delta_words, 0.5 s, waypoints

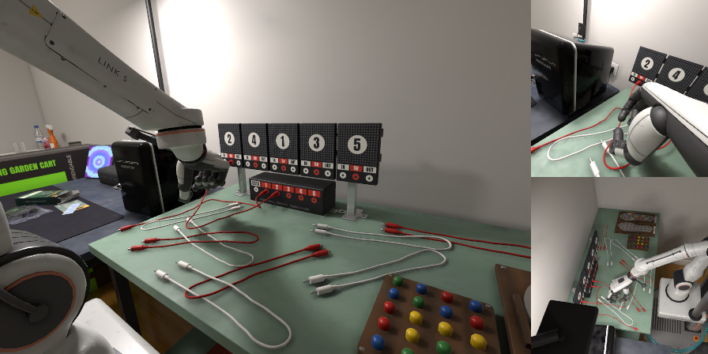R -218 237 678, -30 91 28, 28 -20 94, 5, tips 24 47 155, 25 86 157, 9 61 105, -14 57 93, -30 55 85. Base. Camera 1097, -2 28 96, 100 6 0

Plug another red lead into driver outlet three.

R left 30 down 40 near 62 tipnear 9 ccw 31 tipleft 7t500501499i500500500m500501500r500500500l500500500 B500500500
